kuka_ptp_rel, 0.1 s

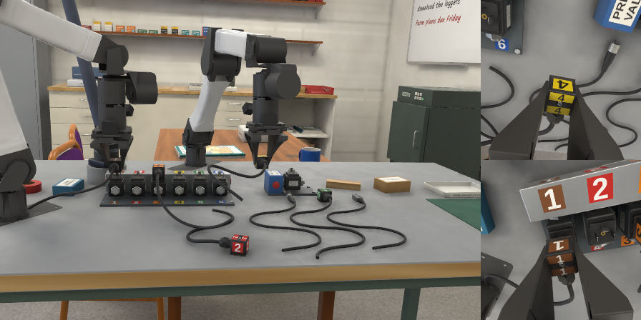R joints 62 -13 125 68 89 111, 129 -82 83, -1 0 -100, 76 65 0, 27. L joints 32 37 59 80 90 -17, 410 99 105, 6 -3 -100, 76 66 2, 27. Camera 904 -769 331, -52 82 -22, 84 54 4

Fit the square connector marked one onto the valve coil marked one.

R: PTP_REL {A1 0.00, A2 0.00, A3 0.20, A4 -0.39, A5 0.00, A6 0.00}
R: GRIP(17.3)
L: GRIP(17.3)
